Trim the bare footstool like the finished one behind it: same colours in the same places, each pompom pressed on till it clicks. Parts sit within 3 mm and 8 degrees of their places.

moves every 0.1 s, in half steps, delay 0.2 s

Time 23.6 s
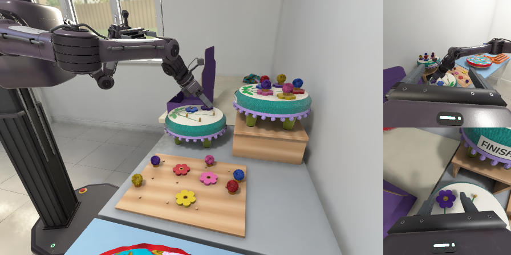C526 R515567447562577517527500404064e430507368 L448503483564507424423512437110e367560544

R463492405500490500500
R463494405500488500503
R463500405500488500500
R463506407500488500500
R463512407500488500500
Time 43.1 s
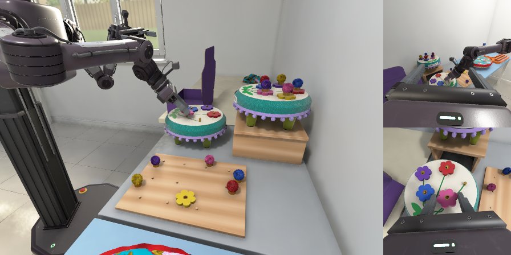C526 R495568430565575507511500401053e422510354 L448503483564507424423512437110e367560544

R498510500
R498512500
R500516500
R500512500
R500500500500500500500
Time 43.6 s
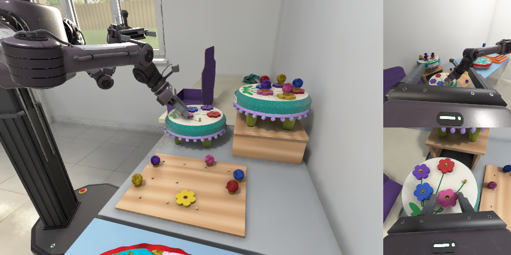C526 R495571430566575507510500400053e422511354 L448502483564507424423512437110e367560544

R500500500500500502500
hold
hold
hold
hold
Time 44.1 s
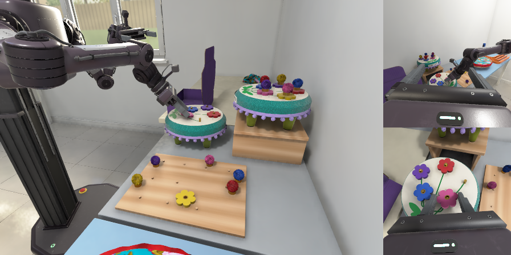C526 R495571430565575507510500400053e422511354 L448503483564507424423512437110e367560544

hold
R500502500
R502504500
hold
R502506500
R500506500
hold
R498508500
hold
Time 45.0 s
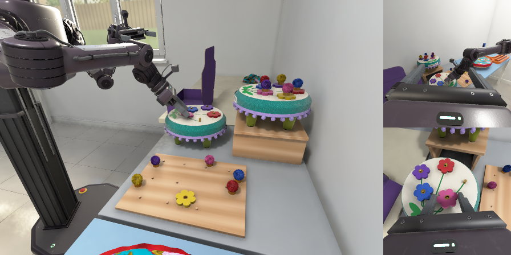C526 R495571430566575507510500400053e422511354 L448503483564507424423512437110e367560544

R498506498
R498506500
hold
R500506498
R498506498
R496506500
hold
R498506500
R498506502
hold
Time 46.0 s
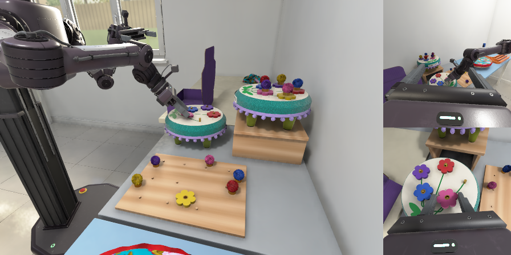C526 R495571430566575507510500400053e421511354 L448503483564507424423512437110e367560544

R500508502
hold
R502506502
R504506500
R502506498
hold
R504506498
R502506496
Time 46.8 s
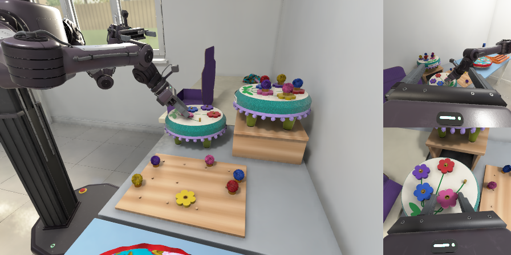C526 R495571430566575507510500400053e421511354 L448503483564507424423512437110e367560544

R502506494
R500506494
R498506496
hold
R496506496
hold
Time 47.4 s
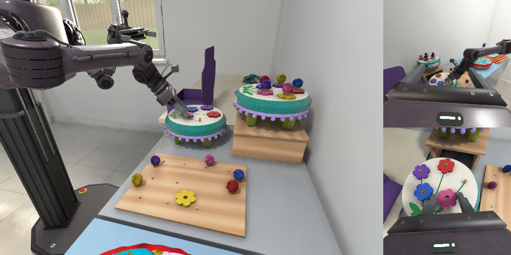C526 R495571430566575507510501401053e421511354 L448503483564507424424512437110e367560544

R494508498
R494508500
hold
R494508502
R496508504
hold
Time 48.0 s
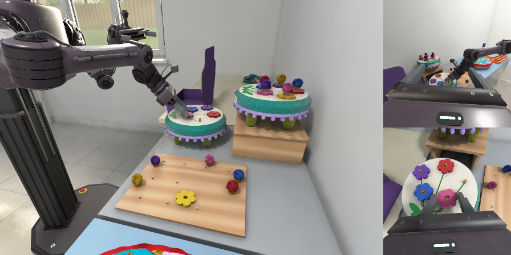C526 R495571430566574507509501400053e421511354 L448503483564507424423512437110e367560544

R496508506
R498506506
R500506506
R501506508
R504506506
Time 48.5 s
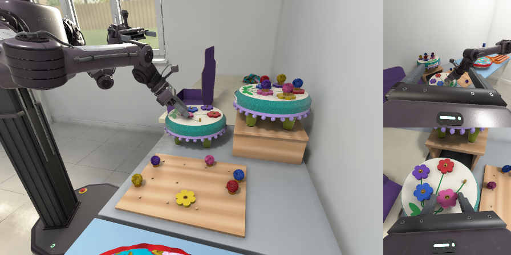C526 R495571430566575506509500400053e422511355 L448503482564507424423512437110e367560544

hold
R508506507
R508506505
R506506502
R504504500502502500500
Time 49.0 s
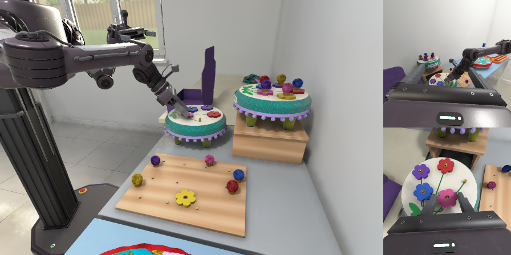C526 R495571430565575506509500400053e422511355 L448502482564507424423512437110e368560544

R500504500
R498504498
R494506498
R494504498
R492506497500500502500
